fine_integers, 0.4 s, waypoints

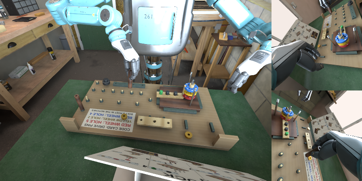R 480 -87 987, 10 -3 -99, 72 69 5, 9, tips 15 34 124, 24 57 125, 6 60 126. L 493 312 971, 0 0 -100, -64 77 1, 28, tips 15 -25 125, 24 -68 126, 6 -68 125. Base. Camera 925 5 1306, -74 -12 -66, -14 99 -3
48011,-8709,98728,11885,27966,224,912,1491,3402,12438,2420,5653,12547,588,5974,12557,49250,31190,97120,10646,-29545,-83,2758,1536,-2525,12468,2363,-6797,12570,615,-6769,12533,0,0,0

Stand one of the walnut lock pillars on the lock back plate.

47648,1597,99936,10766,28040,65,0,1436,3930,12249,2277,5463,12420,608,5682,12403,49253,31198,97103,10643,-29543,-63,2748,1518,-2530,12470,2359,-6792,12572,618,-6751,12536,-10,-17,1
